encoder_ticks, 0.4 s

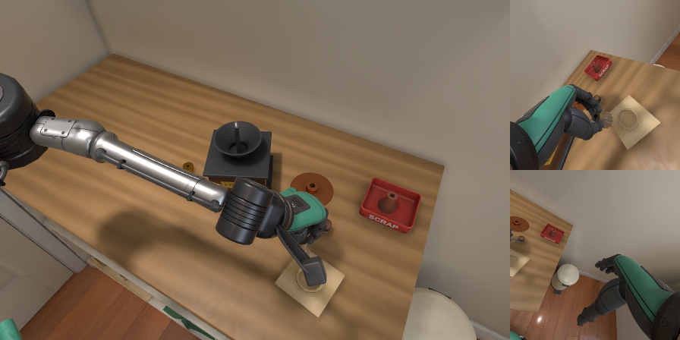R joints 103 57 -57 124 -102 103 -119, 441 -170 1131, 0 0 -100, 100 0 0, 96, tips 15 -12 123, 21 106 124, 4 106 125, -13 107 122, -28 104 102. L joints 116 54 -112 124 58 -64 74, 496 130 921, 1 0 -100, -100 10 -1, 14, tips 15 -32 124, 24 -60 125, 7 -61 125, -10 -41 58, -21 -41 52. Torso joints 217. Base. Camera 270 3 1429, 43 46 -78, 70 -71 -3
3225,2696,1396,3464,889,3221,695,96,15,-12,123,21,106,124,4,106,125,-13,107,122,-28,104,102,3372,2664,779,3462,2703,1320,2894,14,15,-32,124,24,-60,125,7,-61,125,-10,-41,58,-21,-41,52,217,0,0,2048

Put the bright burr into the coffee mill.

3225,2697,1396,3464,889,3221,695,96,15,-12,123,21,106,124,4,106,125,-13,107,122,-28,104,102,3432,2763,825,3422,2795,1241,2815,0,17,-53,117,22,-52,122,5,-48,120,-10,-41,56,-21,-41,52,217,0,0,2048
